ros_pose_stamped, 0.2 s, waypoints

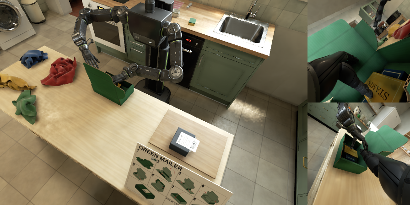R 475 -218 945, 7 13 -99, 43 89 14, 25, tips 46 87 62, 23 120 81, 3 129 85, -15 122 82, -34 105 70. L 543 -14 902, 55 -28 -79, -70 36 -61, 81, tips 13 10 103, 18 -89 104, 3 -89 106, -10 -90 102, -24 -88 86. Base. Camera 1072 589 1769, -53 -26 -81, -50 87 5
right_pose: {position: {x: 0.4746, y: -0.2177, z: 0.9449}, orientation: {x: 0.223, y: 0.972, z: 0.070, w: 0.019}}
right_gripper: {position: 0.0250}
right_thumb: {thumb_x: 0.0464, thumb_y: 0.0872, thumb_z: 0.0624}
right_index: {index_x: 0.0226, index_y: 0.1201, index_z: 0.0813}
right_middle: {middle_x: 0.0031, middle_y: 0.1294, middle_z: 0.0852}
right_ring: {ring_x: -0.0145, ring_y: 0.1217, ring_z: 0.0818}
right_little: {little_x: -0.0337, little_y: 0.1046, little_z: 0.0701}
left_pose: {position: {x: 0.5434, y: -0.0141, z: 0.9024}, orientation: {x: -0.495, y: 0.807, z: -0.275, w: 0.170}}
left_gripper: {position: 0.0806}
left_thumb: {thumb_x: 0.0130, thumb_y: 0.0102, thumb_z: 0.1034}
left_index: {index_x: 0.0177, index_y: -0.0887, index_z: 0.1044}
left_middle: {middle_x: 0.0033, middle_y: -0.0891, middle_z: 0.1056}
left_ring: {ring_x: -0.0105, ring_y: -0.0902, ring_z: 0.1016}
left_little: {little_x: -0.0237, little_y: -0.0881, little_z: 0.0856}
base: {forward: 0.0000, left: 0.0000, turn_left: 0.000}

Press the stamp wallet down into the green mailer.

right_pose: {position: {x: 0.4736, y: -0.2193, z: 0.9454}, orientation: {x: 0.221, y: 0.973, z: 0.069, w: 0.015}}
right_gripper: {position: 0.0254}
right_thumb: {thumb_x: 0.0463, thumb_y: 0.0872, thumb_z: 0.0623}
right_index: {index_x: 0.0232, index_y: 0.1204, index_z: 0.0811}
right_middle: {middle_x: 0.0041, middle_y: 0.1292, middle_z: 0.0854}
right_ring: {ring_x: -0.0148, ring_y: 0.1217, ring_z: 0.0819}
right_little: {little_x: -0.0337, little_y: 0.1049, little_z: 0.0701}
left_pose: {position: {x: 0.5439, y: -0.0141, z: 0.8979}, orientation: {x: -0.495, y: 0.806, z: -0.278, w: 0.170}}
left_thumb: {thumb_x: 0.0141, thumb_y: 0.0182, thumb_z: 0.0998}
left_index: {index_x: 0.0177, index_y: -0.0895, index_z: 0.1044}
left_middle: {middle_x: 0.0033, middle_y: -0.0892, middle_z: 0.1056}
left_ring: {ring_x: -0.0105, ring_y: -0.0905, ring_z: 0.1017}
left_little: {little_x: -0.0237, little_y: -0.0883, little_z: 0.0857}
base: {forward: 0.0000, left: 0.0001, turn_left: 0.000}
